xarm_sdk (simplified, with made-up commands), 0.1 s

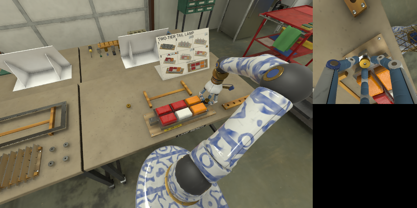R 430 -307 923, 0 0 -100, -55 83 0, 32, tips 0 -24 146, 21 12 146, -21 12 147. Base. Camera 12 131 1547, 59 -16 -79, -26 -97 0
arm.set_servo_cartesian([430.0, -306.8, 923.2, -179.9, 0.0, -146.3])
arm.set_gripper_position(194)
arm.move_thumb(0.0, -24.1, 146.2)
arm.move_index(20.8, 12.3, 146.1)
arm.move_middle(-21.3, 11.8, 146.7)
base.move(0.0, 0.0, 0.0)

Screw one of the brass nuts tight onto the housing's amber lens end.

arm.set_servo_cartesian([430.0, -306.9, 921.9, -179.9, 0.1, -130.3])
arm.set_gripper_position(177)
arm.move_thumb(0.0, -22.1, 146.2)
arm.move_index(19.8, 11.3, 146.1)
arm.move_middle(-18.3, 10.8, 146.7)
